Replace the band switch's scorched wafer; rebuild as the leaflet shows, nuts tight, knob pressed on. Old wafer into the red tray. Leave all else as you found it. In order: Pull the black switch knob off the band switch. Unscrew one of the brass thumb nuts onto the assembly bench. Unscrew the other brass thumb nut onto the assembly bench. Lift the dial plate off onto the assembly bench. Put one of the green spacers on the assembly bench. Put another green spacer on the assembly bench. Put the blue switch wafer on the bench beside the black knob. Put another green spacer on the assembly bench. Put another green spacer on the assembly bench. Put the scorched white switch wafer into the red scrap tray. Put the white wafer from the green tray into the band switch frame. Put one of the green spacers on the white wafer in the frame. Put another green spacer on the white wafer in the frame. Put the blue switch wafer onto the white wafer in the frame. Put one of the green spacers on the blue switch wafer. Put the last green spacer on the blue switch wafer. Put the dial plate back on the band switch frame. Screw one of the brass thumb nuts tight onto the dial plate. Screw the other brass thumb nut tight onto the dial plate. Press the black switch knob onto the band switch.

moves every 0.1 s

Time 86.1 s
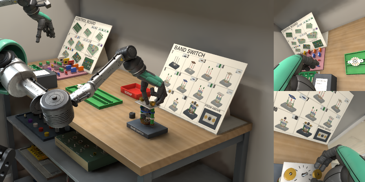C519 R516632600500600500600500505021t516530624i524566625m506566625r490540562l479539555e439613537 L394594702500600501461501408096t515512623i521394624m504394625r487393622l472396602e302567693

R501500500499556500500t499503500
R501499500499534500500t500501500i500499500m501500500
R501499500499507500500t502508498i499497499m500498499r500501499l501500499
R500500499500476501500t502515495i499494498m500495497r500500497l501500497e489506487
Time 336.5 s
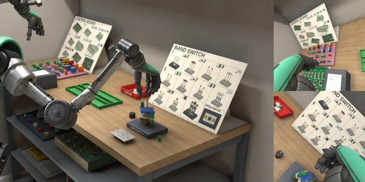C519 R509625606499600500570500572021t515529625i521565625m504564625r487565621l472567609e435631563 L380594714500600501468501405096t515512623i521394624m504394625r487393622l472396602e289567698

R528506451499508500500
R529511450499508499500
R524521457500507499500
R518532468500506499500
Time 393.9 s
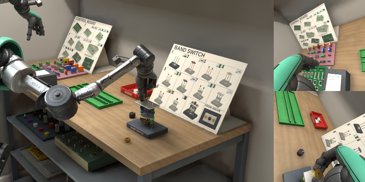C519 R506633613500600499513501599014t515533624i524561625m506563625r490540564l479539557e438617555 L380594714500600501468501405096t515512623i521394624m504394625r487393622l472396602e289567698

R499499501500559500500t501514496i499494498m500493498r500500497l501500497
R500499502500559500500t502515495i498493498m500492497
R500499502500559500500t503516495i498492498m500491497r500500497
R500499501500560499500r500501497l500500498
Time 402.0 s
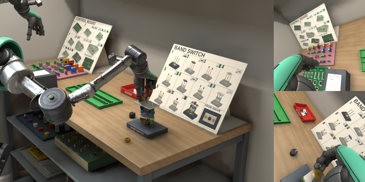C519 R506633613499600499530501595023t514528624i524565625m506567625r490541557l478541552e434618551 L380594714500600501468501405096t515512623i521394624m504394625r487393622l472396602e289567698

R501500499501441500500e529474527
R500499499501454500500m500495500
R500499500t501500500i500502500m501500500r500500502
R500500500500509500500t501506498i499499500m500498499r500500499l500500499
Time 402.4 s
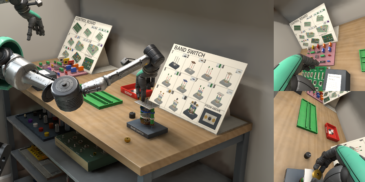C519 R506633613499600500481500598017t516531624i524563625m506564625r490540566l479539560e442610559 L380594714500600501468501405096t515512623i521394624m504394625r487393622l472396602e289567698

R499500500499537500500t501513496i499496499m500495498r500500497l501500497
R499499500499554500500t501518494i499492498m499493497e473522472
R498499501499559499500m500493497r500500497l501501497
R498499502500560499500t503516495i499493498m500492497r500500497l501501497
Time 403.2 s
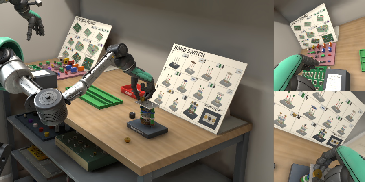C519 R506633613500600500598501519013t514534624i523561625m506563625r490540559l479540553e431617547 L380594714500600501468501405096t515512623i521394624m504394625r487393622l472396602e289567698

R500499501t499500500i501500500m500500499r500500502l500500501
R500499501500491500500t500499500i500501500m500501500r500500502
R499499500500463501500t500499500i500502500m500502500e491506493
R499499499500447501500t500498500i500503500m500502500
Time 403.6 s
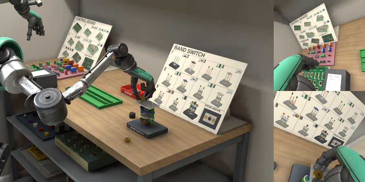C519 R506632613499600500595501531017t514532624i524562625m506565625r490540561l479540555e431617547 L380594714500600501468501405096t515512623i521394624m504394625r487393622l472396602e289567698

R500500498500442500500t500498500i500503500m500502500
R501500498501441500500
R501500499501440500500m500501500
R501499499501440500500t501503500i500496500m500496500r500500505l500499505
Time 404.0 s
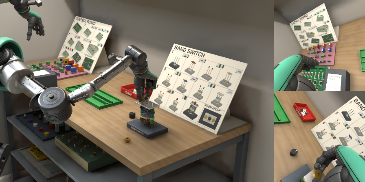C519 R506633613499600499530501595021t514530624i524565625m506567625r490540561l479540555e434617550 L380594714500600501468501405096t515512623i521394624m504394625r487393622l472396602e289567698

R501499499501440500500i500496500e529475528
R501499499501454500500t501499500m500496500
R500499500t501502500i499500500m500500499
R499500500500509500500t501509498i499497499m500498499r500501499l501501499
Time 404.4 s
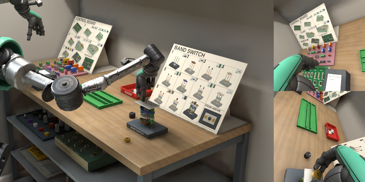C519 R506633613500600500479500598017t515530624i524562625m506563625r490540566l478539560e443610559 L380594714500600501468501405096t515512623i521394624m504394625r487393622l472396602e289567698

R499500500499537500500t502516495i499494498m500494497r500500497l501500497
R498499500499554500500t502518494i499493498m500493498e472521471
R498499501500559499500t503517494i499492497m500493497r500500497l501500497
R499499502500559499500t503516495i499491497m500492497r500500497l501500497
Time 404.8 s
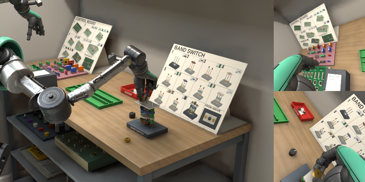C519 R506633613499600499552501585013t514534624i524561625m506563624r491540562l479539556e433617550 L380594714500600501468501405096t515512623i521394624m504394625r487393622l472396602e289567698

R499499502500559499500
R499499502499559499500i498492498r499500497l500500498
R499499502499560499500m499492497r499500497l500500498e507498506
R500499502500546499500t502508498i499496499m500496499r500500499l500500499
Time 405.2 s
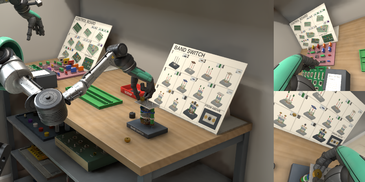C519 R506633613500600500598500518013t514534624i524561625m506563624r490540559l479539553e431617547 L380594714500600501468501405096t515512623i521394624m504394625r487393622l472396602e289567698

Rt500499500i501499500m500499500r501500502l500500501
R500499501499491500500t500499500i501501500m501501500r501500502
R499500500499464501500t500499500i500502500m500502500
R499500499500447501500t501499500i500503500m500502500
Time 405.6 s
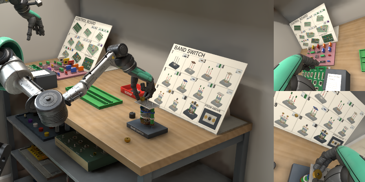C519 R506633613499600499592501540017t513532624i524562625m507565625r491540561l479539555e431619548 L380594714500600501468501405096t515512623i521394624m504394625r487393622l472396602e289567698

R499500499501441500500t500497500i500503500m500502500l501500500
R500499499501440500500m500502499
R501499499501440500500
R502500499501440500500t502504500i499496500m500496500r499500505l499500505e525482522
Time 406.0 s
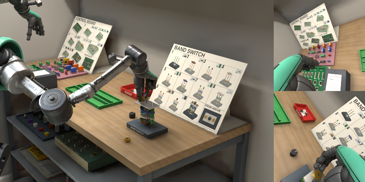C519 R506632613499600499540501592022t513529624i525565625m507567624r491540561l480539555e434619552 L380594714500600501468501405096t515512623i521394624m504394625r487393622l472396602e289567698

R501500499501440500500m500497501
R500499499501454500500m500497501
Rt499500500i499500500
R500500500499509499500t499507498i499497499m500498499l501500500
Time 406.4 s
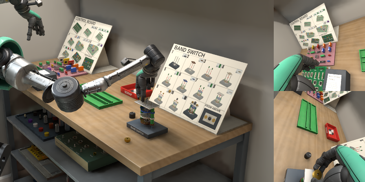C519 R506633613499600500479500598017t516531625i524562625m507564625r490540566l478539559e443611560 L380594714500600501468501405096t515512623i521394624m504394625r487393622l472396602e289567698

R499500500499537499500t500514496i499494498m499495498r500500497l501500497e480517477
R499500500499554500500t501517495i499493498m499494498
R499499501500559500500t502517495i499493498m499494498r500500497
R500499501500560499500t502516495i499492498m500492497r500500497l501501497
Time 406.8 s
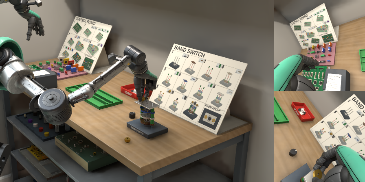C519 R506633613499600499543501590014t514533624i523561625m506563625r490540563l479539557e434618551 L380594714500600501468501405096t515512623i521394624m504394625r487393622l472396602e289567698

R500499502500560499500t502517494i499491497m500491496r500500497
R500499501500559500500e496494493
R500500501500559500500t503517494r500500497l500500498
R500499501500546499500t502509498i499496499m500495499r500500499l500500499
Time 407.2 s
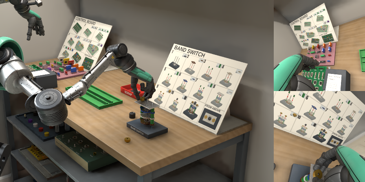C519 R506633613499600500596501527013t514534624i524560625m506563625r490540560l479540554e431618547 L380594714500600501468501405096t515512623i521394624m504394625r487393622l472396602e289567698

R500499500t500499500i499500500m500499500r500500501l500500501
R500499499500491501500t500499500i500501500m500501500
R500500499500463501500t500498500i500502500m500501500
R499500499500447501500t500498500i500502500m500502500e492505494
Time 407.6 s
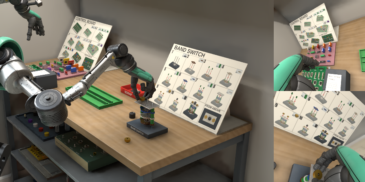C519 R506633613499600499592501540017t514531624i524562625m506565625r491540561l479540555e431618548 L380594714500600501468501405096t515512623i521394624m504394625r487393622l472396602e289567698

R500500498500441500500t500498500i500503500m500503500
R500499498501440500500t500497500i500503500m500504500
R501499499502440500500t500497500i500503500m500503499
R501499499501441500500t501504500i500496500m500495500r500500505l500499505
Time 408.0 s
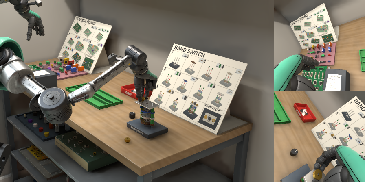C519 R506633613499600499530501595024t514528624i524565625m506569625r491540561l479540555e434618550 L380594714500600501468501405096t515512623i521394624m504394625r487393622l472396602e289567698

R501499499501441500500m500495500
R501499500501454500500
Rt501500500i500499500m500500499l500500501
R500500500500509500500t500507498i499497499m500498499r499501499l500500499
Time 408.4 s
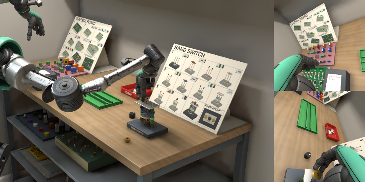C519 R506633613499600500481500598017t516531625i524561625m506564625r491540566l479539560e443611560 L380594714500600501468501405096t515512623i521394624m504394625r487393622l472396602e289567698

R499500500499537500500t500515495i499494498m500494498r500500497l500500497e480516477
R499500500499554499500t501519493i498492497m500492497l501500497
R499499500499559499500r500500497
R499499501500559499500i499492498m499492497r500500497l501501497
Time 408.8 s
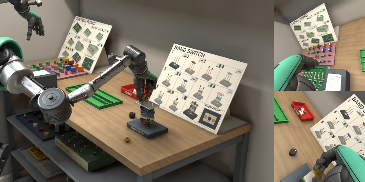C519 R506633613499600499543501590013t515534624i523560625m507563625r490540563l479539557e433618550 L380594714500600501468501405096t515512623i521394624m504394625r487393622l472396602e289567698

R500499502500559500500t502516495i499492497m499491497r500500497
R500499501500560500500r500500497e496494493
R500499501500560500500r500500497l500500498
R500499501500547499500
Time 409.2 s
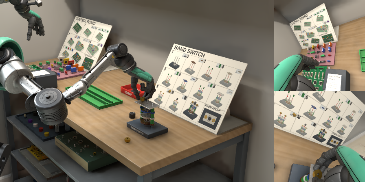C519 R506633613499600500598501518013t515534624i524560625m506563625r491540559l479540554e431617547 L380594714500600501468501405096t515512623i521394624m504394625r487393622l472396602e289567698

R500499500500524499500r500501498l500500498
hold
Rt503511497i499495499m500494498r499501499l500501498
Rr499501499
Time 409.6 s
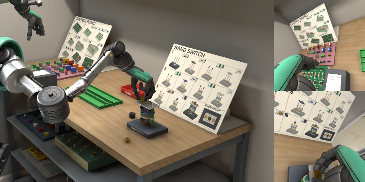C519 R506633613500600500600500506013t516533624i524560625m506563625r490541557l479540552e433616548 L380594714500600501468501405096t515512623i521394624m504394625r487393622l472396602e289567698

hold
Rt501508498i499496499m500495498
R499499500500499500500t500503499i500498499m500498499
R499500500500493500500t500499500i500501500m500501500r500499501
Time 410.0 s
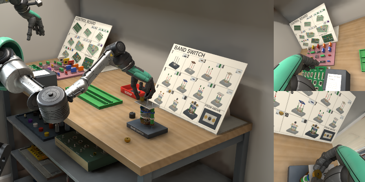C519 R506632613500600500600500508014t516533624i524561625m506564625r490541557l478541551e433616548 L380594714500600501468501405096t515512623i521394624m504394625r487393622l472396602e289567698

R499500500500474501500t500499500i500501500m500501500
R499500499500454501500t500498500i500502500m500502500e490505492
R499499499501443500500t500497500i500502500m500503500
R500499498501440500500t499496500i500504500m500504500
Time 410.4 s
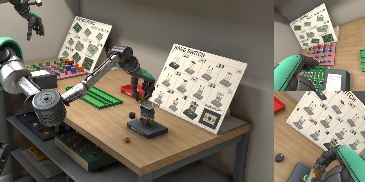C519 R506633613499600499574501567020t516530624i524563625m506567625r490540557l478541551e430618546 L380594714500600501468501405096t515512623i521394624m504394625r487393622l472396602e289567698

R501499499501440500500t500497500i500503500m500504500
R501500499501440500500t499503500i500497500m500497500r500500509l501498509
R501500499501440500500
R501499499501445500500l500499507
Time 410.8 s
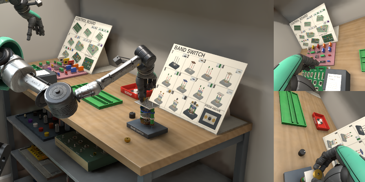C519 R506633613499600499498501600017t515531624i524562625m506565625r490540565l479539559e438614554 L380594714500600501468501405096t515512623i521394624m504394625r487393622l472396602e289567698

R501498500501466500500t500502500m500495500
R500499500500493500500t500504499i499498499m500499499
R499500500499524500500t500511497i499495498m500496498r500500497l500501498e487510484
R499500500499547500500m500498498l501500497
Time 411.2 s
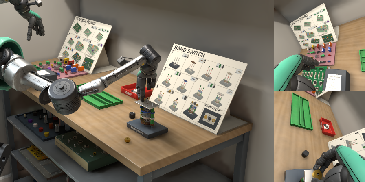C519 R506633613499600499502501600014t515533624i524560625m506563625r490540565l478540559e441612557 L380594714500600501468501405096t515512623i521394624m504394625r487393622l472396602e289567698

R499499500500558499500t501512497i499496499m500496499r500500497l501501497
R499499501500560499500t502512496i499495499m500494498r500500497l501501498
R499499501500559499500t503513495i499494498m500493497r500500497l501500498e481503481
R500500501500559500500t503515495i499492498m500492497l500500498
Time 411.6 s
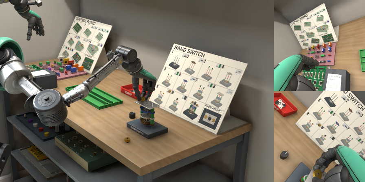C519 R506633613499600499576501565013t515534624i524560625m506564625r490540561l479540555e430618547 L380594714500600501468501405096t515512623i521394624m504394625r487393622l472396602e289567698

R500500501500559500500i498492497r500500497l500500498e502499502
R500499501500556499500t502511496i499494498m500494497
R500499501500535499500t501504499i499498499m500498499r500501500l501500500
R500499500500507500500t500499500i500501500m500501500r500500502l500500501
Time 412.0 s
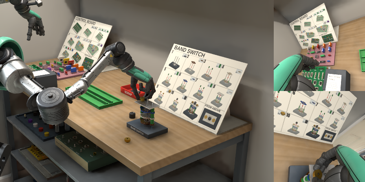C519 R506633613500600500600500508014t514533624i524560625m506564625r490540560l479540554e432617548 L380594714500600501468501405096t515512623i521394624m504394625r487393622l472396602e289567698

R499499499500476501500t500499500i500502500
R499499499500454501500t500498500i500502500m500502500l500500501
R500500499500443500500t500498500i500502500m500503500
R500500499501440500500t500497500i500502500m500504500
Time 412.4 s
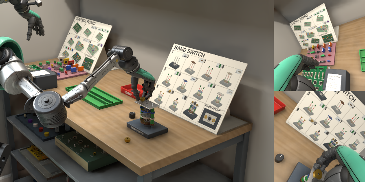C519 R506633613499600499575501567019t514531624i524563625m506567625r490540561l479540555e430620548 L380594714500600501468501405096t515512623i521394624m504394625r487393622l472396602e289567698

R501500498501440500500
R501499499501440500500t501502500i500498500m500498500r500500505l500499504
R501499499501440501500i500496500m500496500
R501499499501445500500
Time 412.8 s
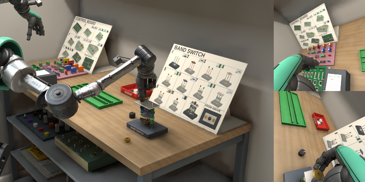C519 R506633613499600499509501600019t515531624i524563625m506567625r490540565l479539558e438615555 L380594714500600501468501405096t515512623i521394624m504394625r487393622l472396602e289567698

R501499500501466500500t500502500m500496500
R500499500500493500500t500498500m500496500
R499500500499524500500t499499500m500498500e487510484
R499500500499547499500t500505498i499497499r500500499
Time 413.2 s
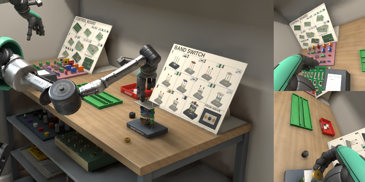C519 R506633613499600499502501600017t515530624i524561625m506563625r490540566l478539559e441613558 L380594714500600501468501405096t515512623i521394624m504394625r487393622l472396602e289567698

R499500499500558499500t500510498i499495499m500498499r500500497l501500497
R499499500500560499500t501513496i499494498m500495497
R499499501500559499500t502513497i499493498m500494497r500500497
R500499502500559500500t502513496i498492497m499493497r500500497l501500498e490499489
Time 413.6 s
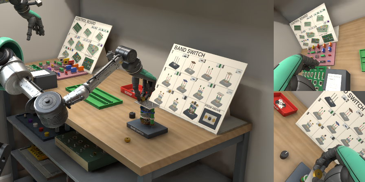C519 R506633613499600499569501572014t514533624i524560625m507564625r490540563l479539557e431620548 L380594714500600501468501405096t515512623i521394624m504394625r487393622l472396602e289567698

R500499502500560500500t503515495i498491497m499492497r500500497l501500498
R500499501500556499500t502511497i499494498m500494498r500500498l500500498
R500499500500534499500t501504499i500498499m501498499r500500501l500500501
R500499500500507500500t500499500i500501500m501501500
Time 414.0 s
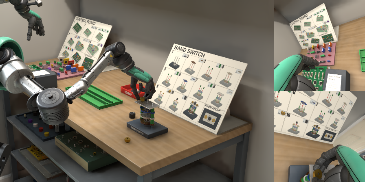C519 R506633613500600500600500509014t514533624i524560625m506564625r490540561l479539555e432617549 L380594714500600501468501405096t515512623i521394624m504394625r487393622l472396602e289567698

R500499499500476501500t500499500i500502500m500502500e494503495
R499499499500454501500t500498500i500502500m500502500
R499499499500443500500t500498500i500502500m500502500
R500499499501440500500t500497500i500503500m500503500
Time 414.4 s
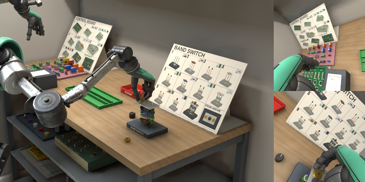C519 R506633613499600499575502567019t514531624i524563625m507567625r490540563l479539556e430619547 L380594714500600501468501405096t515512623i521394624m504394625r487393622l472396602e289567698

R501500499501440500500m500502500
R501499499502440500500t501502500i499497500m500497500r500500504l500500503e521487518
R501500499501440501500t501504500m500495500
R501499499501445500500l500500503
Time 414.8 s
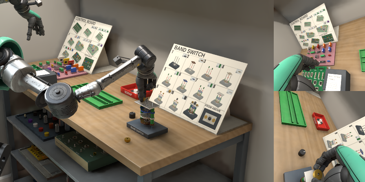C519 R506633613499600499498501600017t516531624i524562625m507565625r490540566l479539559e438615555 L380594714500600501468501405096t515512623i521394624m504394625r487393622l472396602e289567698

R501499500501466500500t500498500i500499500m500495500
R500499500500493500500t499505499i500497499m500498499r500500499
R499500500499524500500t500512496i499494498m499496498r500500497l500500497e486511484
R499500499499547499500t500511497i499496498m499498498l501500497
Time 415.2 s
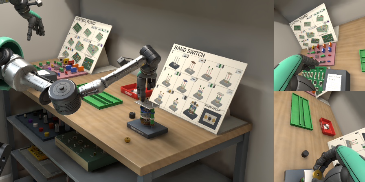C519 R506633613499600499502501600014t514532624i524560625m506563625r490540565l479539558e441612557 L380594714500600501468501405096t515512623i521394624m504394625r487393622l472396602e289567698

R499499500500557499500t502511497i499496499r500500497
R499499501500559499500t502511497i499495499m500496499r500500497l501501497
R499499502500560500500t502512496i499493498m500494498e482504482
R499499502500560500500t502514495i499492497m500493497r500500497
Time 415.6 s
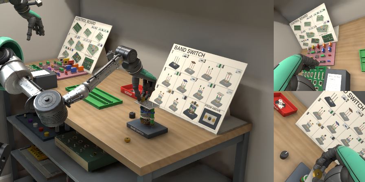C519 R506633613499600499577501564014t514533623i524561625m506563625r491540561l479540555e431619547 L380594714500600501468501405096t515512623i521394624m504394625r487393622l472396602e289567698

R500499501500559500500t503515495i499492497r500500497l500500498
R500499501500555499500t502511497i499494498m500495498r500500498
R500499501500534499500t501503499i499498500m500498500r500500501l501500500
R500499500500508500500t500499500i500501500m500501500l500500501
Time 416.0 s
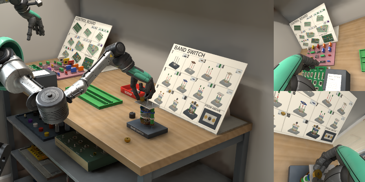C519 R506633613500600500600500509014t514533624i524561625m506564625r491540560l479540554e432616548 L380594714500600501468501405096t515512623i521394624m504394625r487393622l472396602e289567698

R499499500499477501500t500499500i500502500m500501500
R499500499499454501500t500498500i500502500m500502500e491505493
R499500499500442501500t500498500i500503500m500503500
R500499498501440501500t500497500
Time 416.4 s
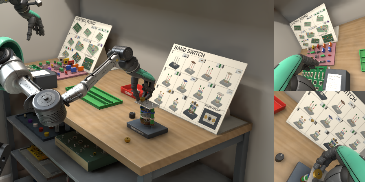C519 R506633613499600498581502559019t514531624i524563625m506566625r491540561l479540555e430618546 L380594714500600501468501405096t515512623i521394624m504394625r487393622l472396602e289567698

R501499499502440500500
R501500499502441500500t501501501i500498500m500498500r499500505l500499505
R501500499501441500500t501503501i500496500m500496500
R501499499501445500500
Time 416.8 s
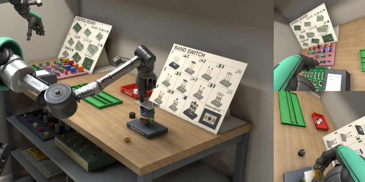C519 R506633613499600500499500600018t515531625i524562625m506565625r490540565l479539559e438615554 L380594714500600501468501405096t515512623i521394624m504394625r487393622l472396602e289567698

R501499500501466500500t500503500m500496500
R500499500500493500500t500504499i499499500m500499500
R499500500499524500500t501511497i499496499m500497499r500501498l500500498e486509483
R499500500499546499500t502517494i498493497m500494497r500500497l501500497
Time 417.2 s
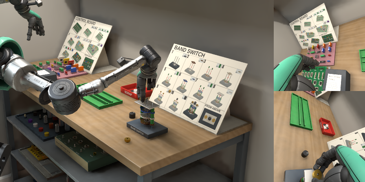C519 R506633613499600499503501600015t514532624i524561625m506563625r490540565l478539559e440612557 L380594714500600501468501405096t515512623i521394624m504394625r487393622l472396602e289567698

R498499500499557499500t502519493i499492497
R499499501500559499500i498491497m500492497r500500497l501501497
R499499502500560500500t503516495r500500497
R499499502500560500500l501500498e491496489
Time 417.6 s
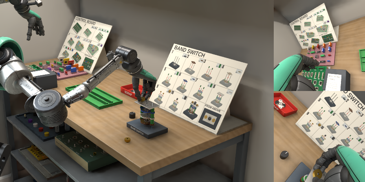C519 R506633613499600499577501564013t514534624i523561625m506563625r490540561l479540555e430618547 L380594714500600501468501405096t515512623i521394624m504394625r487393622l472396602e289567698

R500499502500559500500r500500497l500500498e502498501
R500499501499555499500
R500499501499536499500r500501497l500500498
R500499501499515500500
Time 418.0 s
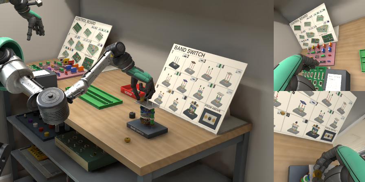C519 R506633613500600500600500507013t514534624i523560625m506563625r490540558l479540553e432617548 L380594714500600501468501405096t515512623i521394624m504394625r487393622l472396602e289567698

Ri499491497r500501498l500501498
hold
R500499500500500500500t503512496i499493498m500494497r500501499
R499499500500498500500t501504499i499498499m500498499r500500501l500499501
R499499500500492500500t500499500i499501500m500501500l500499501
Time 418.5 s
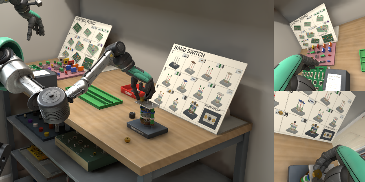C519 R506633613500600500600500506013t514533624i524560625m506562625r490541557l478541551e433617549 L380594714500600501468501405096t515512623i521394624m504394625r487393622l472396602e289567698

R499499499500473500500t500499500i499502500m500501500
R499499499500454501500t500498500i500502500m500502500
R499499499501443501500t500498500i500502500m500502500
R500499499501441500500t500496500i500503500m500504500
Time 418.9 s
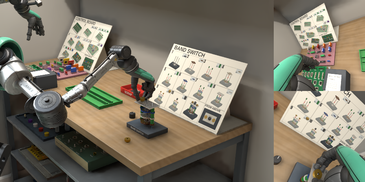C519 R506633613499600499581502559018t514531624i523564625m506566625r490541558l478540552e430620548 L380594714500600501468501405096t515512623i521394624m504394625r487393622l472396602e289567698

R500500498501441500500m500503500
R501500499501440500500t501503500i500497500m500497500r500499508l501499507
R501500499501440500500t501505500
R501500499501445500500i500495500e528473527
